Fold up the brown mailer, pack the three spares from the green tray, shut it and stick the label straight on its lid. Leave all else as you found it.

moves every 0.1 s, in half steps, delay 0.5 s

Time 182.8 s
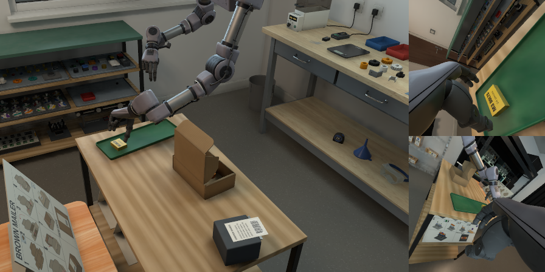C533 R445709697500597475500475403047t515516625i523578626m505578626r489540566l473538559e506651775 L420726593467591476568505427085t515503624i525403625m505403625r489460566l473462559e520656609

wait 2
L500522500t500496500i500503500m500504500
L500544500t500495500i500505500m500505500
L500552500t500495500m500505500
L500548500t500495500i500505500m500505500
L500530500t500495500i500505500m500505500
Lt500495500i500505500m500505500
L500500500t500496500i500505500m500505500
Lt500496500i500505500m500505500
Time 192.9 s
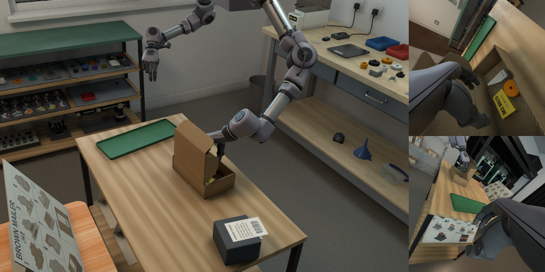C533 R445709697500597475500475403047t515516625i523578626m505578626r489540566l473538559e506651775 L508715546471590469573500432065t514494624i524413626m505413625r489460566l473462559e593629580

L456452600507496490500
L452448599510492487500
L447446595511486486500
L444444593514482485500
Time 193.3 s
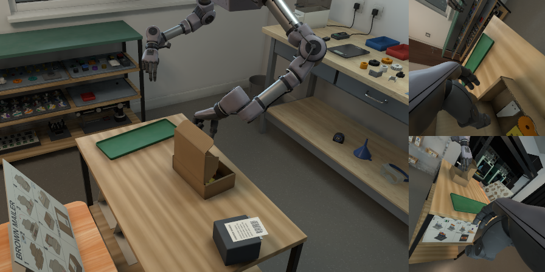C533 R445709697500597475500475403047t515516625i523578626m505578626r489540566l473538559e506651775 L502708567471590467567495426065t514494624i524413626m505413625r489460566l473462559e597625580

L442442589515478484500
L443442584519474482500
L439442582522472481500
L437440582525470481500
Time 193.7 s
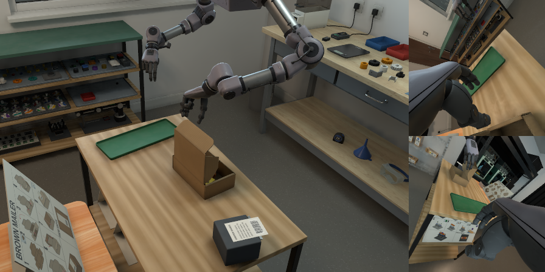C533 R445709697500597475500475403047t515516625i523578626m505578626r489540566l473538559e506651775 L492696591481593470571492430065t514494625i524413626m505413625r489460566l473462559e593631582

L436440580525468481500
L453454557518476486500
L479480524
hold
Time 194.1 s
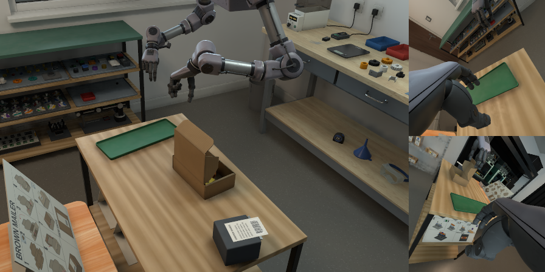C533 R445709697500597475500475403047t515516625i523578626m505578626r489540566l473538559e506651775 L480684610497598480582491443065t514494625i524413626m505413625r489460566l473462559e577651600

hold
hold
hold
B501500501
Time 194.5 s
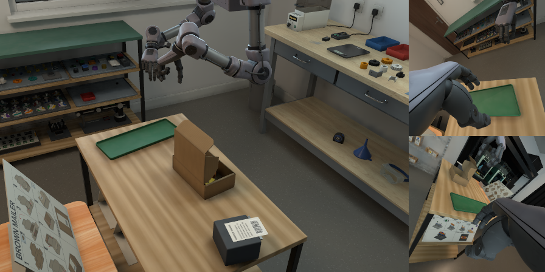C533 R445709698500597475500475403047t515516625i523578626m505578626r489540566l473538559e506650775 L471675622508599493589490456065t514494625i524413626m505413625r489460566l473462559e557661617

B503500506
B508499514
B513498525
B518498534
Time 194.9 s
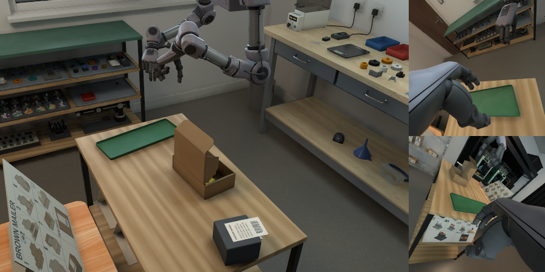C533 R445709697500597475500475403047t515516625i523578626m505578626r489540566l473538559e506651775 L471675622508599493589490456065t514494625i524413626m505413625r489460566l473462559e557661617

B523498543
B528498550
B532498557
B535498564
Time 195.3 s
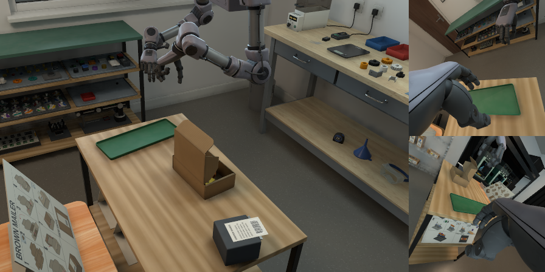C533 R442709693501597475503475403047t515516625i523578626m505578626r489540566l473538559e499650773 L471675619508599493591490459065t514494625i524413626m505413625r489460566l473462559e557661617

B538498570
B540498574
B542497577
B544497581
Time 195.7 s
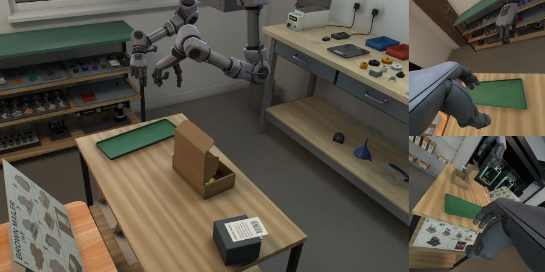C533 R433709679504597475515475404047t515516625i523578626m505578626r489540566l473538559e483651766 L470675609509599495595490471065t514494625i524413626m505413625r489460566l473462559e557661617

B544498581
B546498583
B545498582
B543498580
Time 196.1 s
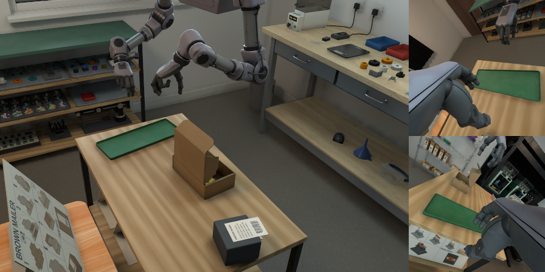C533 R420709647510597477538475411047t515516625i523578626m505578626r489540566l473538559e445651742 L473675588510599497599490495065t514494625i524413626m505413625r489460566l473462559e554661617

B542498577
B540498574
B537498567
B534498563
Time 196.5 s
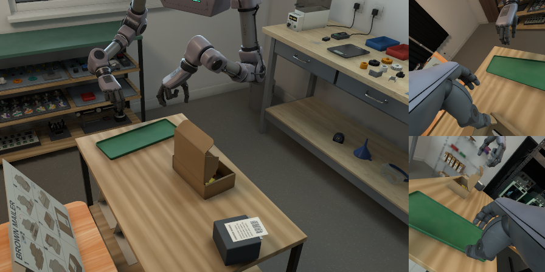C533 R414709612515597480558475423047t515516625i523578626m505578626r489540566l473538559e416651711 L480675569510599499598490519065t514494625i524413626m505413625r489460566l473462559e553661617

B530498556
L500500502 B526498548
B522498541
B517498531
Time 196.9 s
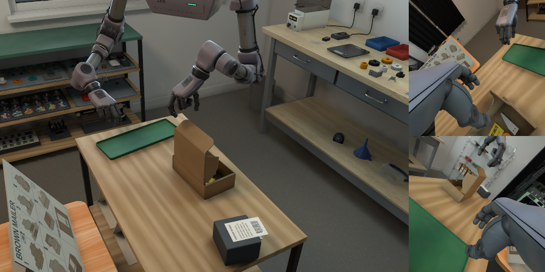C533 R417709582519597484574475437047t515516625i523578626m505578626r489540566l473538559e397651678 L492675554510599502591490540065t514494625i524413626m505413625r489460566l473462559e551661616

L500500502502500500500 B512499522
B507499513
hold
hold
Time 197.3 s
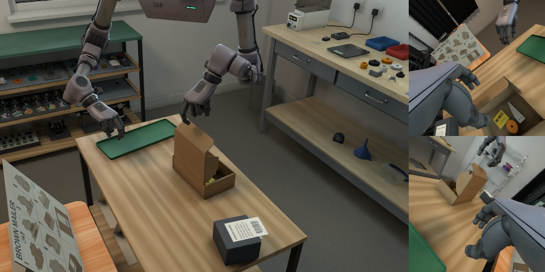C533 R422709563521597487582475448047t515516625i523578626m505578626r489540566l473538559e390651658 L500675545510599503585490552065t514494625i524413626m505413625r489460566l473462559e550661616

hold
hold
L500500500
hold
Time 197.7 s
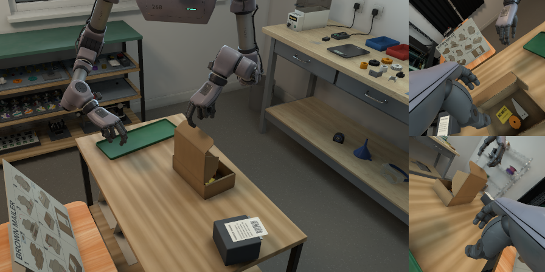C533 R425709556522597488585475453047t515516625i523578626m505578626r489540566l473538559e387651646 L504675542510599504582490557065t514494625i524413626m505413625r489460566l473462559e550661615

hold
hold
R536516487499490492500t500503500i500497500m500496500 L477504488502498500500
R575532475498482484500t500507500i499493500m500493500 L457510479504498503500
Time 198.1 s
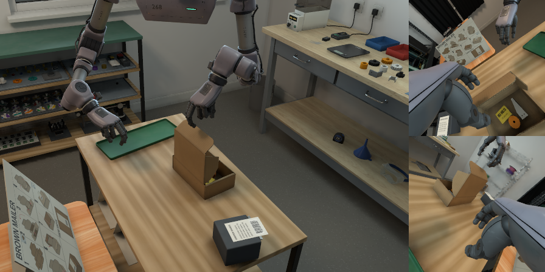C533 R425709556522597488584475453047t515516625i523578626m505578626r489540566l473538559e387650647 L503675543510599505582489556065t514494625i524413626m505413625r489460566l473462559e550661615

R592536465497478479500t500510500i499491500m500490500 L466506483502498502500
R592536465497478479500t500511500i499490500m500489500 L489502494
R592536469497478479500t500505500i499494500m500494500
R590536469497478479500t500505500i499494500m500495500
R588536469497478481500t500503499i500497499m500497499
R590536467497478481500t501514496i499493498m500492497r500500499l500500499
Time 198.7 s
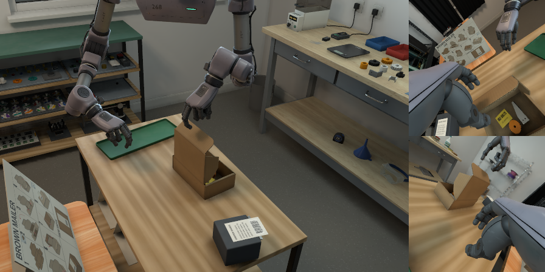C533 R433712554528595489586470458040t515519625i523575626m505574626r489540566l473538559e395655642 L499676541509599506581489557065t514494625i524413626m505413625r489460566l473462559e541662614

R590536467497478481500t500502500i500499500m500499500r500500501l500500501
R581532470499480482500t500504499i500498500m500498499r500500499l500500499
R551520484500486488500t499495502i500502501m500503501r500500501l500500501
R517508496
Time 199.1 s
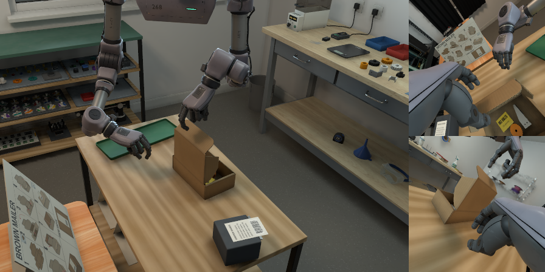C533 R455721546546588493585454476019t515529625i522564626m505563626r489540566l473538559e415662622 L497676540509599506581490557065t514494625i524413626m505413625r489460566l473462559e538662614

L498500502
Rt500499500
hold
hold
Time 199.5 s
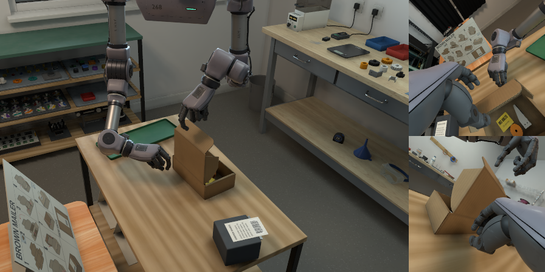C533 R474728540559581500580441489009t515535623i522561625m505559624r489540565l473538559e424661603 L497676540509599506581490557065t514494625i524413626m505413625r489460566l473462559e538662614

R507518505 L494512497t501497500i500503500m500502500
R517532509 L489524492500500502500t501493500m500504500
R521532511 L487530490t500499500i500501500m500501500
R517524511 L489528490498500502500t500497500i500502500m500502500
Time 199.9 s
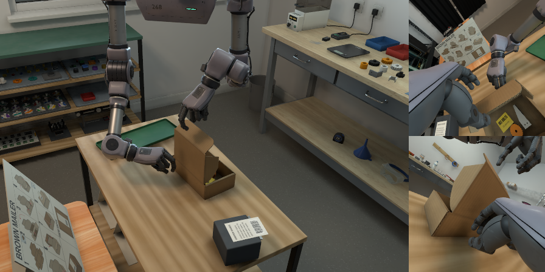C533 R475728540559581500580441490015t515532625i522562625m505562625r489540566l473538560e424661603 L497676540509599506581490557065t514494625i524413626m505413625r489460566l473462559e538662614

R511516510 L496532497500500498500t500501500i500501500m500499500
R509510505 L504534503503500494500t500501500m500500499
R508504503 L507530505i500499500m500499500
L507526505
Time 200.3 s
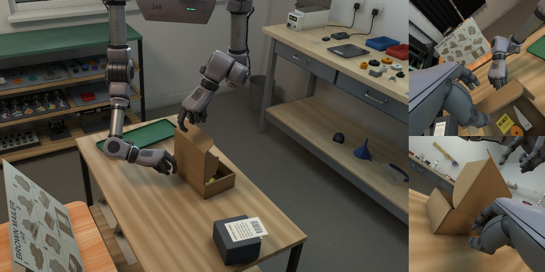C533 R477733541559581500580441490015t515532624i522562625m505562625r489540566l473538560e425660600 L496679539508600506581490557059t515489625i524416626m505416625r489460566l473462559e536663615

R500500502 L507524505
L506524503500500500500m500501500
L500524500
L496524497
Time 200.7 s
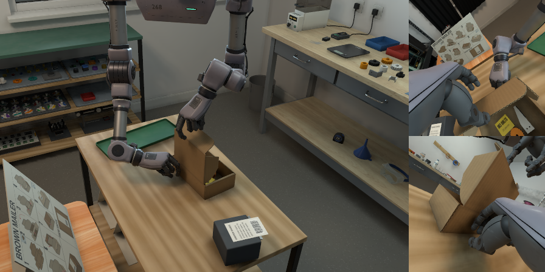C533 R480736543559581500580441490015t515532624i522562625m505562625r489540566l473538560e426660599 L495686538510599507581488557060t515491625i524416626m505416625r489460566l473462559e535662618

L494522497t500498500
L494522497
L496514497t500496500
hold
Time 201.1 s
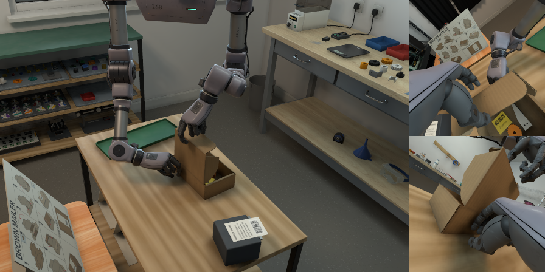C533 R480736543559581500580441490015t515532624i522562625m505562625r489540566l473538560e426660599 L497691539510599507581488557061t515492625i524416626m505415625r489460566l473462559e536662620

hold
L502504500502500498500i500501500m500502500
L506508503505500495500t500494500i500505500m500505500
L507510505505500493500t500491500i499508500m500508500
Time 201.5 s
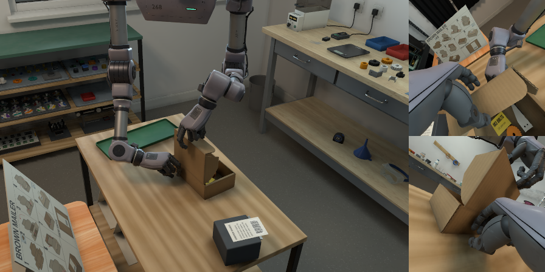C533 R480736543559581500580441490015t515532624i522562625m505562625r489540566l473538560e426660599 L496695539510599507581487557062t515493624i524416626m505416625r489460566l473462559e535662621

L509512507503500494500t500489500i499510500m500510500
L511512508501500496500t500489500i500505500m500505500
L513512508500500498500t500501500m500501500
L515512510500500502500t500493499i500503499m500503499r500500499l500500499
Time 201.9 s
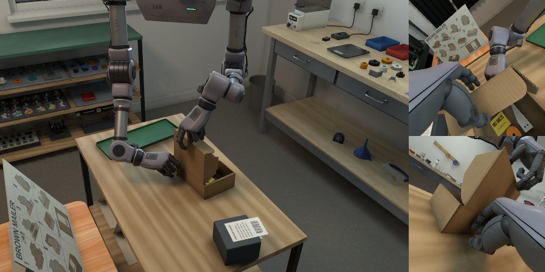C533 R480736543559581500580441490015t515532624i522562625m505562625r489540566l473538560e426660599 L496696539511599509581486557061t515492624i524416626m505417625r489460566l473462559e534662620

L517512511497500504500r500500498
L516508513495500509500t500491499l500500498
L518508515492500513500i500503500m500503500
L525514520485500520500r500500499
